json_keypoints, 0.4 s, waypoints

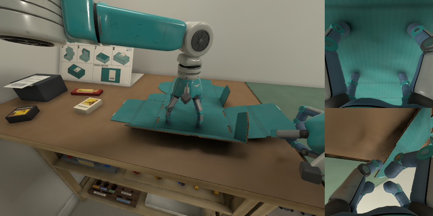R 414 -225 41, 64 0 -77, 77 0 64, 6, tips 0 0 123, 19 0 91, 0 20 91, -19 0 91. L 494 22 14, 0 0 -100, -71 70 0, 110, tips 0 61 123, 62 0 123, 0 -62 123, -63 0 123. Base. Head 13 34. Camera 161 19 259, 81 18 -56, 22 -98 0
{"right": {"points": [336.9, -224.9, 132.9, 403.9, -225.5, 32.5, 423.9, -225.4, 49.3], "thumb": [0.0, 0.0, 123.1], "index": [19.5, 0.0, 90.7], "middle": [0.0, 19.6, 91.2], "ring": [-19.5, 0.0, 90.6]}, "left": {"points": [494.3, 22.0, 134.2, 448.1, 67.4, 14.1, 540.8, -23.7, 14.3], "thumb": [0.0, 61.4, 123.4], "index": [62.4, 0.0, 123.2], "middle": [0.0, -62.0, 123.2], "ring": [-62.7, 0.0, 123.1]}, "base": [0.0, 0.0, 0.000], "head": [0.220, 0.599]}

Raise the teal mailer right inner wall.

{"right": {"points": [375.1, -226.4, 129.5, 436.1, -226.4, 25.3, 457.1, -226.2, 40.8], "thumb": [0.0, 0.4, 123.1], "index": [19.6, 0.0, 90.6], "middle": [0.0, 19.3, 91.5], "ring": [-19.6, 0.0, 90.6]}, "left": {"points": [491.8, 23.2, 117.7, 445.6, 70.6, -1.6, 536.7, -22.2, -2.9], "thumb": [0.0, 62.4, 123.7], "index": [60.4, 0.0, 124.2], "middle": [0.0, -61.1, 123.9], "ring": [-53.6, 0.0, 124.2]}, "base": [0.1, 0.0, 0.000]}
